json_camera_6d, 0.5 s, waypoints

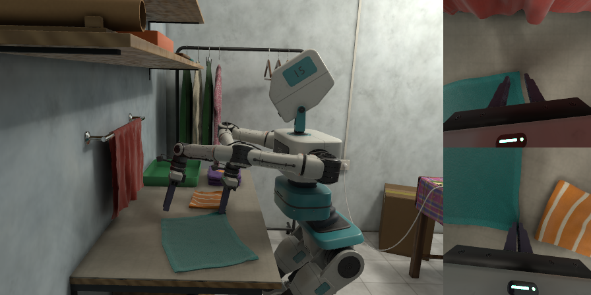R 0 288 1589, -23 96 15, -19 -20 96, 4. L -241 257 1515, -29 95 9, -17 -14 97, 40. Base. Camera 1349, 3 -98 -20
{"right": {"position": [0.000, 0.288, 1.589], "rotation": [-0.954, -0.192, -0.230, -0.192, -0.199, 0.961], "gripper": 0.004}, "left": {"position": [-0.241, 0.257, 1.515], "rotation": [-0.942, -0.264, -0.208, -0.175, -0.144, 0.974], "gripper": 0.040}, "base": [0.000, 0.000, 0.000]}

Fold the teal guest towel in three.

{"right": {"position": [-0.001, 0.292, 1.572], "rotation": [-0.943, -0.189, -0.273, -0.237, -0.193, 0.952], "gripper": 0.006}, "left": {"position": [-0.240, 0.260, 1.500], "rotation": [-0.938, -0.260, -0.230, -0.198, -0.143, 0.970], "gripper": 0.040}, "base": [0.000, 0.000, -0.022]}
